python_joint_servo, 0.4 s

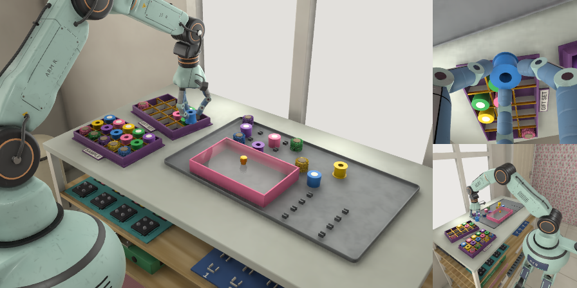R joints 86 43 79 10 58 -133, 30 -595 91, 1 0 -100, 75 66 1, 32, tips 0 -24 147, 21 12 146, -21 12 147. Torso joints 266. Base. Camera -872 301 737, 57 -64 -52, -75 -66 -2
arm.servo_j([1.499, 0.750, 1.374, 0.178, 1.016, -2.320])
arm.gripper.move(0.032)
arm.move_thumb(0.000, -0.024, 0.147)
arm.move_index(0.021, 0.012, 0.146)
arm.move_middle(-0.021, 0.012, 0.147)
torso.move(0.266)
base.move(0.000, 0.000, 0.000)

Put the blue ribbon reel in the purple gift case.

arm.servo_j([1.353, 0.859, 1.128, 0.168, 1.127, -2.086])
arm.gripper.move(0.017)
arm.move_thumb(0.000, -0.022, 0.146)
arm.move_index(0.019, 0.011, 0.145)
arm.move_middle(-0.018, 0.010, 0.146)
